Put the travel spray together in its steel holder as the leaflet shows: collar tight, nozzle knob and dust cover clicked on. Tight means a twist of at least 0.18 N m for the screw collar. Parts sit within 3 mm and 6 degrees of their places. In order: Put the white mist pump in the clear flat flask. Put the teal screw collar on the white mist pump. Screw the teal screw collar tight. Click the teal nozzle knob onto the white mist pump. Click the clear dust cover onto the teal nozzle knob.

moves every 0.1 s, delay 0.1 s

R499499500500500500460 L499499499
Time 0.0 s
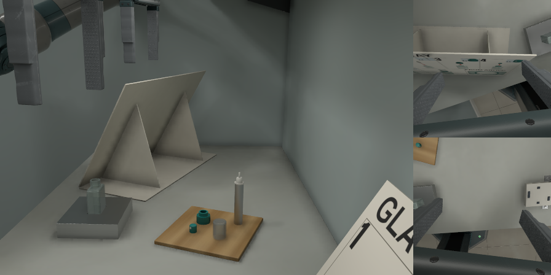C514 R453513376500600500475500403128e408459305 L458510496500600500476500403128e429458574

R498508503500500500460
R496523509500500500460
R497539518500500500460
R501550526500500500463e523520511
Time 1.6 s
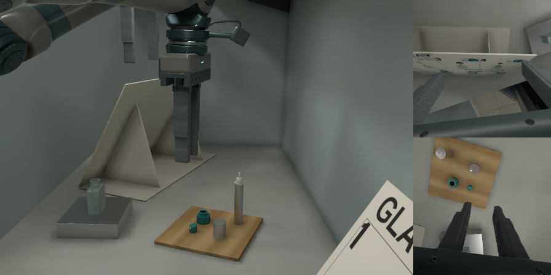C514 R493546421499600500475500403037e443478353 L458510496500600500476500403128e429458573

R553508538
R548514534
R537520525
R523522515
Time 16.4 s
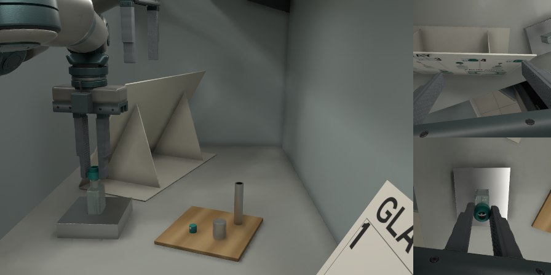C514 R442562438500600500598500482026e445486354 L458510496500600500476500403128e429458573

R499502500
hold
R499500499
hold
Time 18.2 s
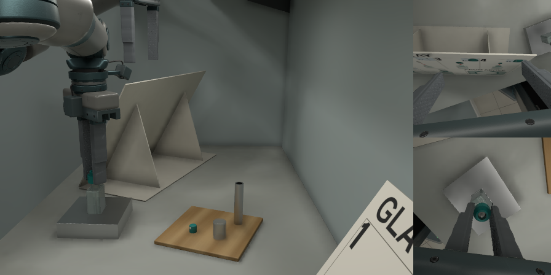C514 R442564438500600500555500416026e445484354 L458510496500600500476500403128e429458573

R499500499500569500500
R499500499500569500500e499491502
R499501499500569500500
R499501499500569500500
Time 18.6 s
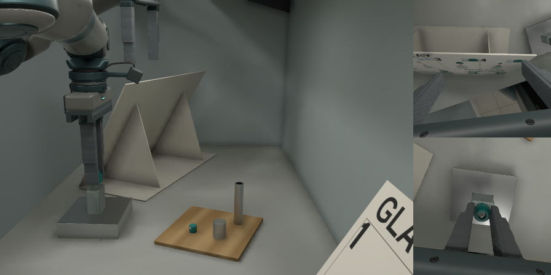C514 R442564438500600500476500403026e444481355 L458510496500600500476500403128e429458573

R499501499500568500500e498489502
R499500499500568500500
R499500499500568500500
R499500499500568500500
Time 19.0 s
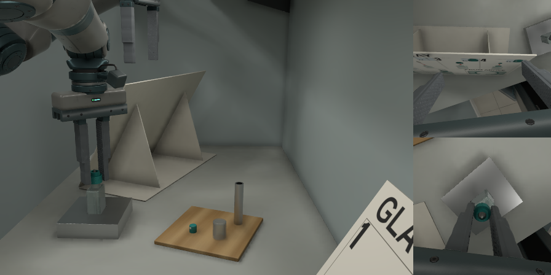C514 R442564438500600500413500451026e444477355 L458510496500600500476500403128e429458573

R499500499500568500500
R499501499500568500500
R499500499500568500500e497486505
R499500499500568500500
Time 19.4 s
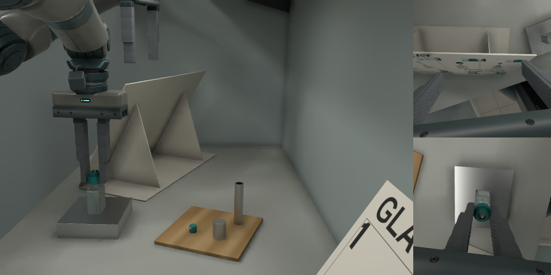C514 R442564438500600500405500530026e443473356 L458510496500600500476500403128e429458573

R499500500500568500500
R499500500500568500500
R499500500500568500500
R499500499500568500500
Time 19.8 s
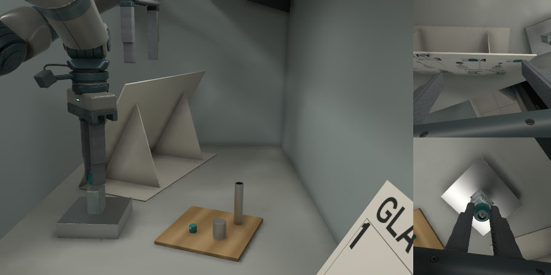C514 R442565438500600500457500590026e442468358 L458510496500600500476500403128e429458573

R499500499500568500500e496484508
R499500499500568500500
R499500499500568500500
R499500499500568500500
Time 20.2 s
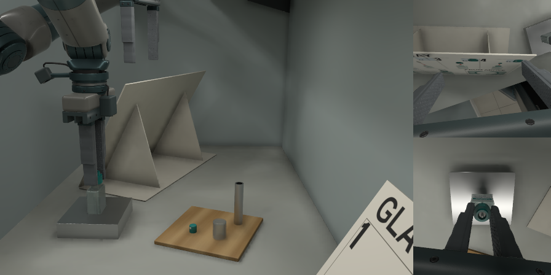C514 R442565438500600500536500593026e440462360 L458510496500600500476500403128e429458573

R499500499499568500500
R499500500499564500500
R499500500499545500500
R499500499500520500510
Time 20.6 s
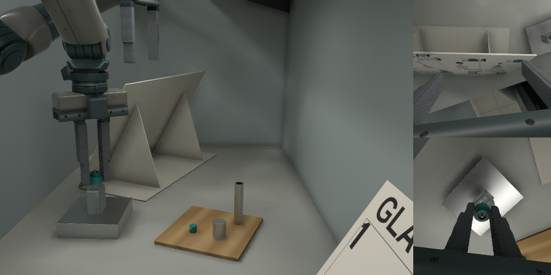C514 R442565438500600500590500544026e438457363 L458510496500600500476500403128e429458573

R499500499500485500509e501503499
R499500499500457500500
R499499499500439499500
R499499500501433499500
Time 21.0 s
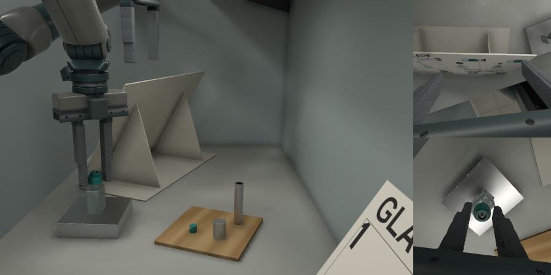C514 R442565438500600500569500573035e439459362 L458510496500600500476500403128e429458573

R498499499501432500500
R498499499500431500500
R499500499500431500500e505516494
R499500500500431499500
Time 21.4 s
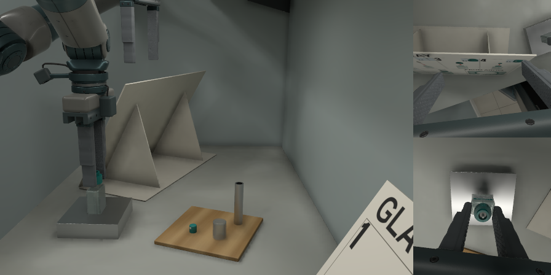C514 R442565438500600500493500600035e441466359 L458510496500600500476500403128e429458573

R499499500500431499500
R499499500500431500500
R499499499500431500500
R499499499500431500500
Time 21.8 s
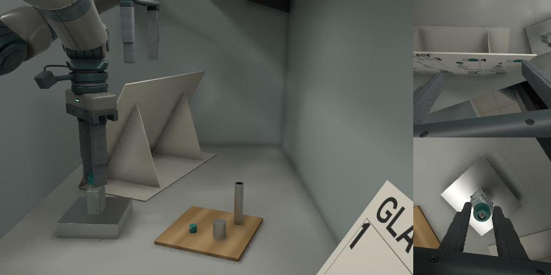C514 R442565438500600500422500562035e443471357 L458510496500600500476500403128e429458573

R499499499500431500500e503514496
R499499499500431500500
R499499500500432500500
R499499500500432500500e503512497
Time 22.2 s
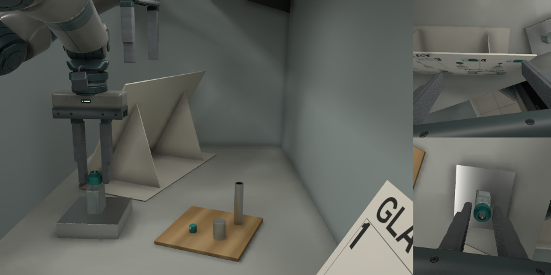C514 R442565438500600500401500484035e444476356 L458510496500600500476500403128e429458573

R498500500500431500500
R499500499500431500500
R499500499500431500500
R499499499500431500500e501509497
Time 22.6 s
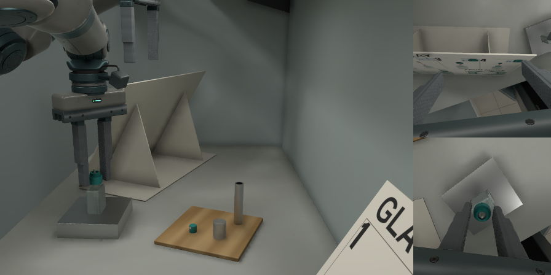C514 R442565438500600500445500417035e444480355 L458510496500600500476500403128e429458573

R499499499500431500500
R498499499500431500500
R498499499500431500500
R499499500500431500500e502510499
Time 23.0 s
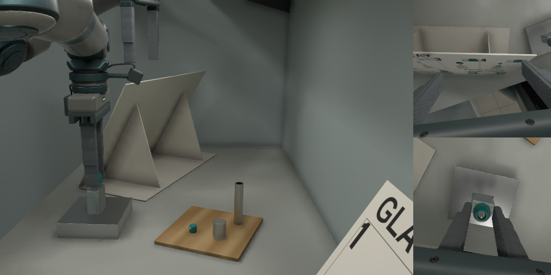C514 R442565438500600500524500403035e445483354 L458510496500600500476500403128e429458573

R499499500500431500500
R499499500500432499500
R499500499500431499500e501508499
R499499499500435500500
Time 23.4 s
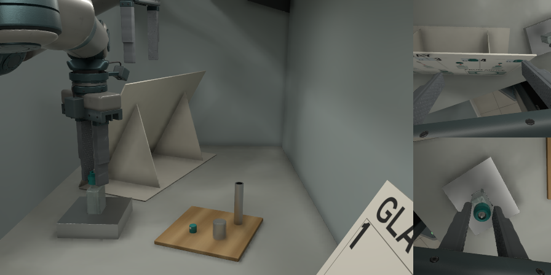C514 R442565438500600500588500452035e445486354 L458510496500600500476500403128e429458573

R499499499500454500500
R499499500500476500500
hold
hold
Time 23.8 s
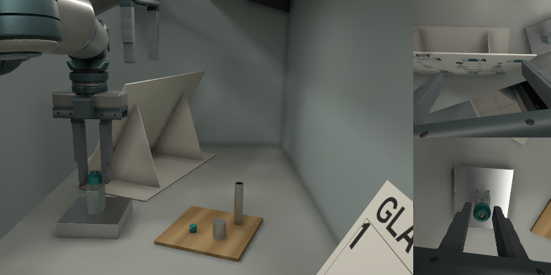C514 R442565438500600500600500491035e445488354 L458510496500600500476500403128e429458573

hold
hold
R498499499500523500465
R498499499500546500500
R499500499500563500500e499492500
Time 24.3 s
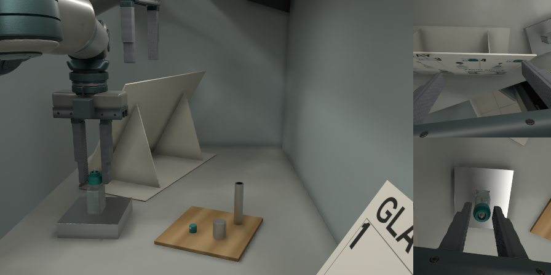C514 R442565438500600500597500478026e445487354 L458510496500600500476500403128e429458573

R499500499500568500500
R499500499500569500500
R499500499500569500500
R499500499500569500500e499492501
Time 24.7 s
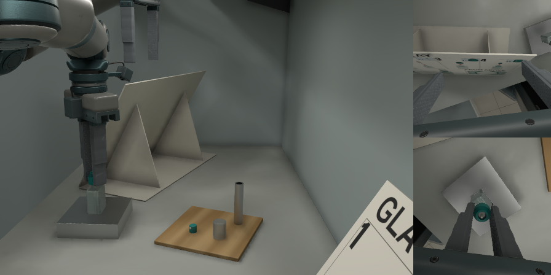C514 R442565438500600500551500414026e445484354 L458510496500600500476500403128e429458573

R499500499500569500500
R499500499500569500500
R499500499500569500500
R499500499500569500500e498490502
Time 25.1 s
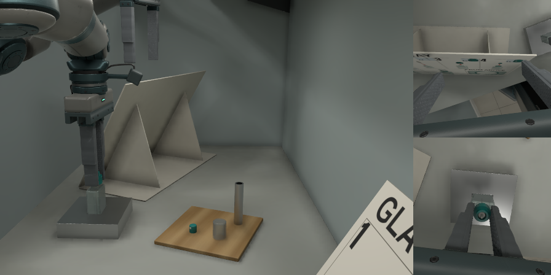C514 R442565438500600500471500404026e445481355 L458510496500600500476500403128e429458573

R499500499500569500500
R499500499500569500500
R499500499500569500500
R499500499500569500500
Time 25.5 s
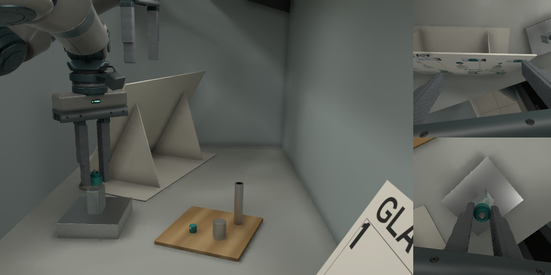C514 R442565438500600500410500456026e444477355 L458510496500600500476500403128e429458573

R498500499500569500500e498488504
R498500500500569500500
R498500500500569499500
R499500500500569500500
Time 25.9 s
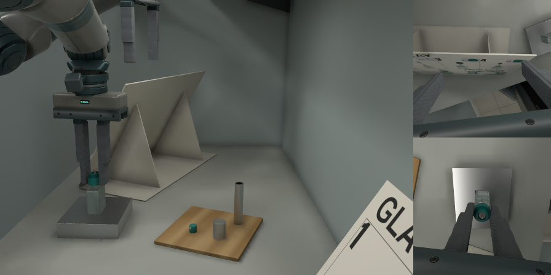C514 R442565438500600500407500537026e443473357 L458510496500600500476500403128e429458573

R499500499500569500500e497487505
R499500499500569500500
R499500499500569500500
R499500499500569500500
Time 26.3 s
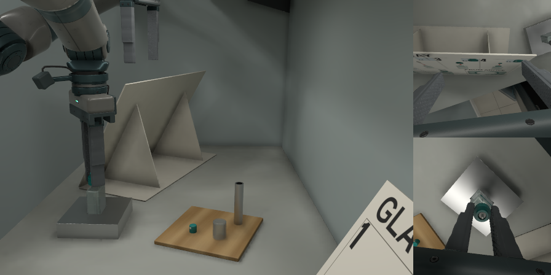C514 R442565438500600500464500593026e442468358 L458510496500600500476500403128e429458573

R499500499500569500500e496484508
R499500499500569500500
R499500499500569500500
R499500499500569500500
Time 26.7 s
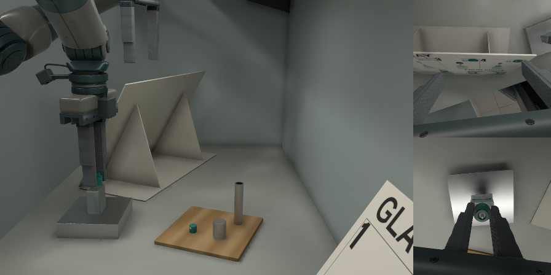C514 R442565438500600500545500589026e440462360 L458510496500600500476500403128e429458573

R499500499500566500500
R499500499500546500500
R499500499500520500510
R499500499500485500509e501503500
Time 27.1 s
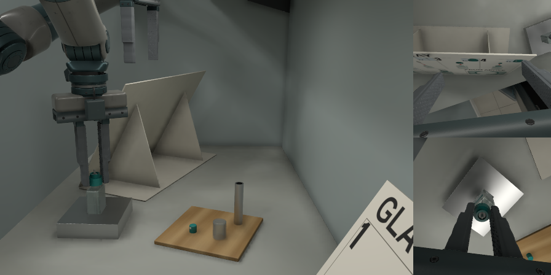C514 R442565438500600500591500541026e439458363 L458510496500600500476500403128e429458573

R499500500500457500500
R499499500500440500500
R499499500500433500500
R499499499500431499500
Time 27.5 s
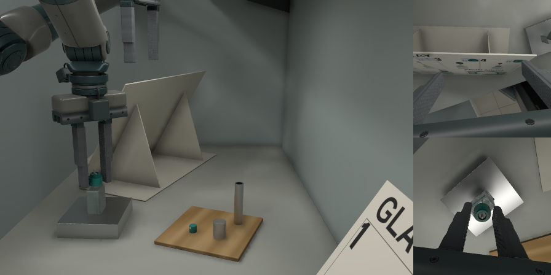C514 R442566438500600500562500579035e440462361 L458510496500600500476500403128e429458573

R499499499500431499500
R499499499500431499500
R499499500500431500500e504514495
R499499500500431500500
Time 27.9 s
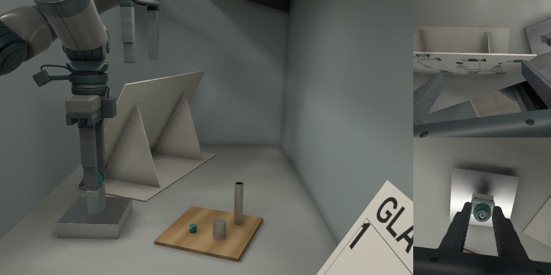C514 R442565438500600500483500599035e442469358 L458510496500600500476500403128e429458573

R499499500500431500500
R498499499500431500500
R498500499500431500500
R499499499500432500500e503513496
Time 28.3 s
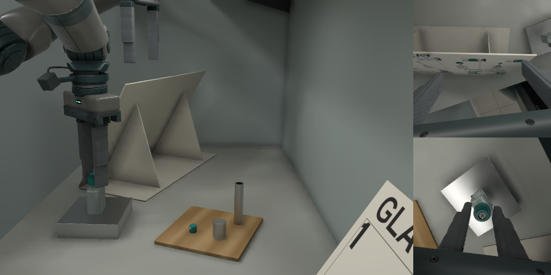C514 R442565438500600500416500554035e443473357 L458510496500600500476500403128e429458573

R499500500500432500500
R499499500500431500500
R498499499500431500500
R499499499501431500500e502512496
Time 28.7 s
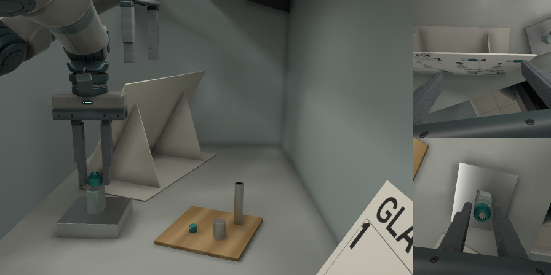C514 R442566438500600500403500475035e444478356 L458510496500600500476500403128e429458573

R499499499501431500500
R499500499500431500500
R499500499500431500500
R499499500500431499500e501508499
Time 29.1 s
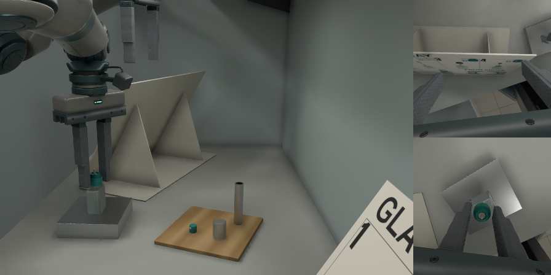C514 R442566438500600500453500412035e445482354 L458510496500600500476500403128e429458574

R499499500500431499500
R499499499500431499500
R499499499500432500500
R499499499500432500500e501507499
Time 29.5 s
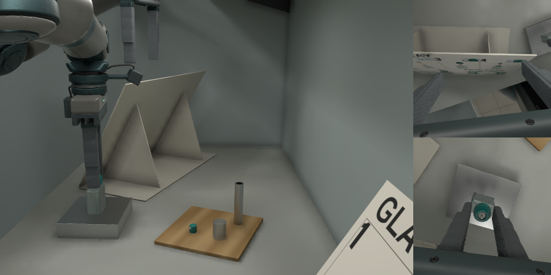C514 R442565438500600500533500406035e445485354 L458510496500600500476500403128e429458573

R499499499500431500500
R498499499500431500500
R498499500500435500500
R499499500500454499500
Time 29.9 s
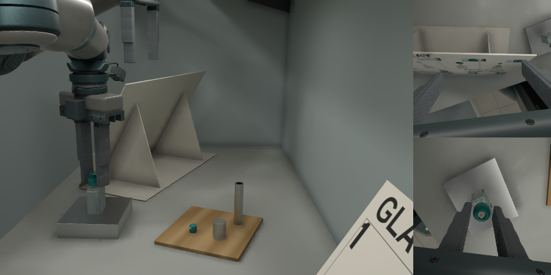C514 R442565438499600500592501460035e445487353 L458510496500600500476500403128e429458573

R499499500500476499500
hold
hold
hold
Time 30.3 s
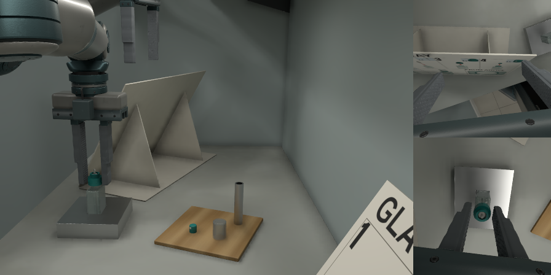C514 R442565438500600500600500490035e445488354 L458510496500600500476500403128e429458573

hold
hold
R499500499
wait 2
R499500500500523500465
R499500500500546500500e500495502
R499499500500563500500
